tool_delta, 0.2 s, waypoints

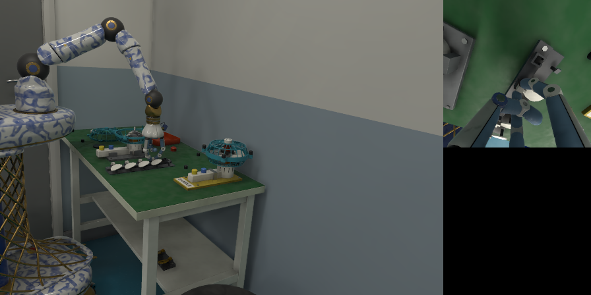R -261 470 1438, 0 100 0, 58 0 -82, 22, tips 0 28 102, 14 7 147, -12 6 146. Base. Camera 509, 2 27 96, 100 -9 0

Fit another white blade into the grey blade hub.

R500500498500500500485t500499500i492498497m508497496 B500500500
